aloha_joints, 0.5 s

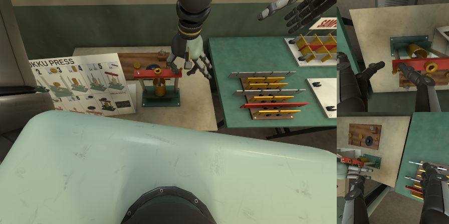R joints 151 52 -126 103 -71 45 -149, 515 -254 1145, 15 38 -91, 42 -86 -29, 126, tips 0 -75 145, 23 74 147, 0 74 147, -23 74 147. L joints 127 12 -104 113 -70 32 103, 415 -1 998, -1 1 -100, -4 100 1, 31, tips 0 23 144, 23 -100 131, 0 -26 147, -23 -103 129. Torso joints 646. Base. Head 9 69. Camera 109 6 1346, 35 6 -93, 15 -99 0
[2.220, 0.217, -1.816, 1.966, -1.230, 0.550, 1.803, 0.25, 0.000, 0.023, 0.144, 0.023, -0.100, 0.131, 0.000, -0.026, 0.147, -0.023, -0.103, 0.129, 2.630, 0.916, -2.196, 1.795, -1.238, 0.786, -2.596, 1.00, 0.000, -0.075, 0.145, 0.023, 0.074, 0.147, 0.000, 0.074, 0.147, -0.023, 0.074, 0.147, 0.646, 0.000, 0.000, 0.000, 0.149, 1.202]

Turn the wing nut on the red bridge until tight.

[2.246, 0.175, -1.905, 1.860, -1.182, 0.583, 1.724, 0.31, 0.000, 0.030, 0.145, 0.023, -0.103, 0.129, 0.000, -0.026, 0.147, -0.023, -0.103, 0.129, 2.630, 0.918, -2.198, 1.795, -1.238, 0.785, -2.598, 1.00, 0.000, -0.075, 0.145, 0.023, 0.074, 0.147, 0.000, 0.074, 0.147, -0.023, 0.074, 0.147, 0.647, 0.000, 0.000, 0.000, 0.149, 1.201]
